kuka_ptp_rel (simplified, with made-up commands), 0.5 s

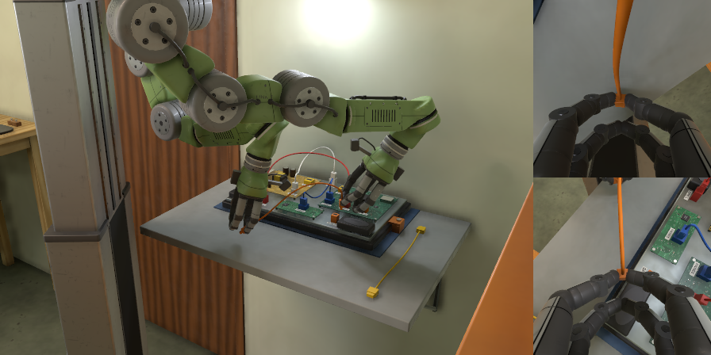R joints -23 38 35 11 75 -149 -3, 476 31 108, -54 2 -84, 2 100 0, 4, tips 19 -9 144, 18 11 145, -18 3 145, -18 -5 145. L joints -40 -44 56 92 75 -151 -156, 215 23 57, -26 -3 -96, 13 -99 0, 4, tips 18 8 145, 18 -13 146, -18 -4 145, -18 4 144. Torso joints 832. Base. Camera 257 -1045 618, 2 92 -38, 100 -2 0

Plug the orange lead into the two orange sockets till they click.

R: PTP_REL {A1 4.77, A2 -15.05, A3 17.43, A4 4.11, A5 4.99, A6 6.06, A7 20.58}
R: GRIP(0.0)
L: PTP_REL {A1 0.41, A2 -6.75, A3 3.20, A4 14.73, A5 -7.23, A6 -5.89, A7 17.85}
L: GRIP(0.0)
SET_torso({t1 1.5})
